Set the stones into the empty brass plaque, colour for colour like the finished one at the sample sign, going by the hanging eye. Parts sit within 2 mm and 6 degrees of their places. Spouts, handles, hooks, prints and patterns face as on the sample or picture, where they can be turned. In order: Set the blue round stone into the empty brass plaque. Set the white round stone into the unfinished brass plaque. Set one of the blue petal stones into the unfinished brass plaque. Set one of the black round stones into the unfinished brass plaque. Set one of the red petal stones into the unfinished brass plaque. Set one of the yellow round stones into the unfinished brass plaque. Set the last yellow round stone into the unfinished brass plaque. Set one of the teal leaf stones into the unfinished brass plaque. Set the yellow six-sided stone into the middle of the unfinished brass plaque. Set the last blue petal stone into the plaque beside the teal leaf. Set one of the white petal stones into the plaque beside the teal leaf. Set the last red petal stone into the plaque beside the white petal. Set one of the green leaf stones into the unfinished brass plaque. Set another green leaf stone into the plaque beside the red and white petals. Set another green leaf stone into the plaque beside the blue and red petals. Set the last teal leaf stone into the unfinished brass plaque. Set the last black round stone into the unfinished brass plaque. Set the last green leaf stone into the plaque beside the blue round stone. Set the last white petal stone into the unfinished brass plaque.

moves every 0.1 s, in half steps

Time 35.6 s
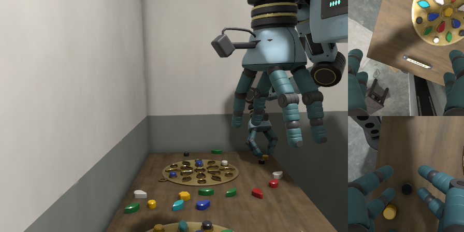C509 R581582528503590457400500493033t519475631i519524631m481525631r481476631e623505494 L534523355500600500466500594112t519566631i519434631m481434631r481566631e592465305

R499534497
R499534497
R500528500
R502520501
R502512501
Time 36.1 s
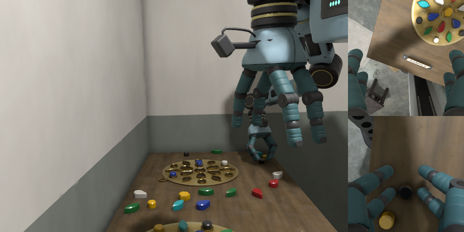C509 R581588527502590457400500495033t519475631i519524631m481525631r481476631e620507494 L534523355500600500466500594112t519566631i519434631m481434631r481566631e592465305

hold
hold
Rt500505500i500494500m500495500r500505500
hold
Rt500505500i500494500m500495500r500505500
